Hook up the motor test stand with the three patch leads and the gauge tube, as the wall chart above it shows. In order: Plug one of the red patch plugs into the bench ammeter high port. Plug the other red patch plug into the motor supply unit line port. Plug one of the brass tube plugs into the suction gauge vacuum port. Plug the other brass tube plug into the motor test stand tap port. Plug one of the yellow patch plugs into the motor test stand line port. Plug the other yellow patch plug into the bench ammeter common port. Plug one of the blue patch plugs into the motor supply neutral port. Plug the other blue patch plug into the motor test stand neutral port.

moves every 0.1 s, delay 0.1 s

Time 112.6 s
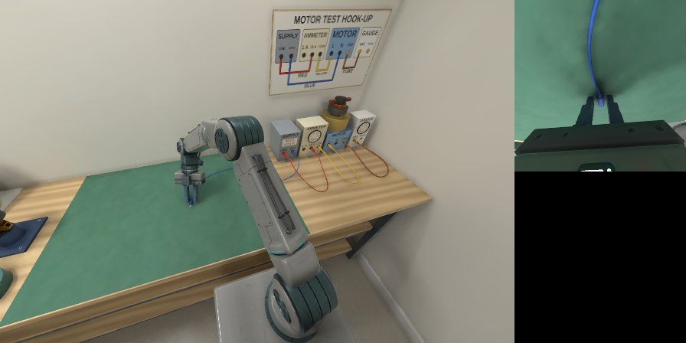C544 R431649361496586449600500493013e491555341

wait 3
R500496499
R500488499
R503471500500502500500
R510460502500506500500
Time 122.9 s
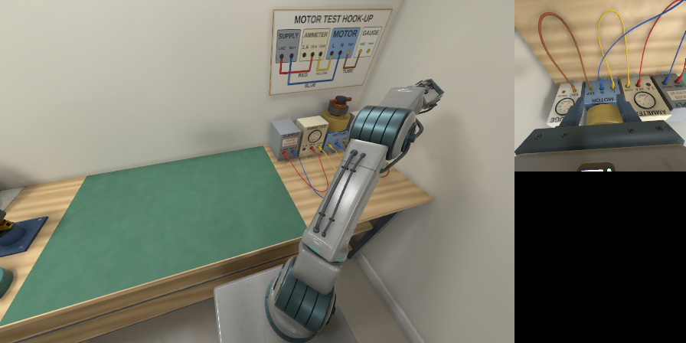C544 R621598417486587548404500473060e564544330

R501498498
hold
hold
hold
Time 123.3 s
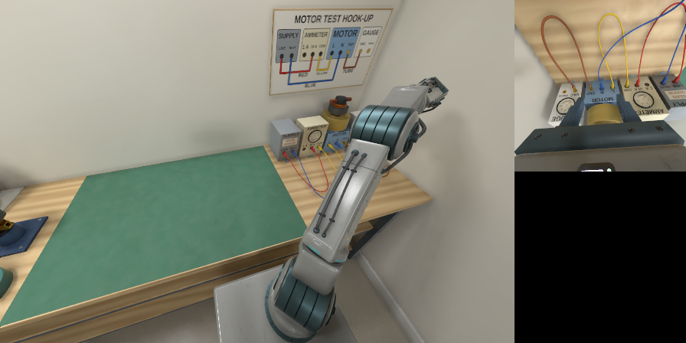C544 R621597416486587548404500473060e564544329

hold
hold
hold
hold
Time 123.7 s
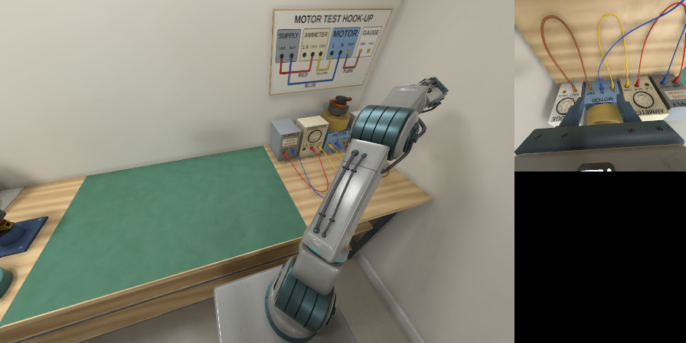C544 R621597416486587548404500473060e564544329

hold
hold
hold
hold
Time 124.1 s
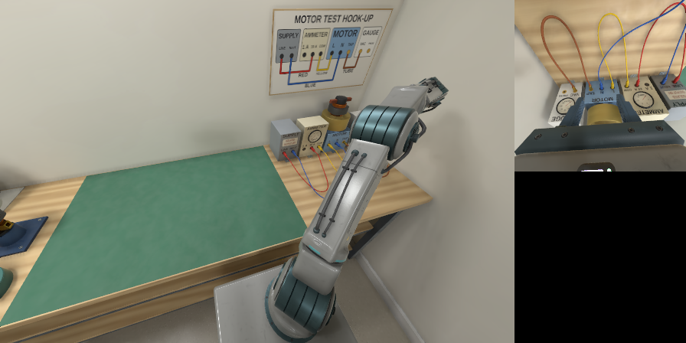C544 R621597416486587548404500473060e564544329

done
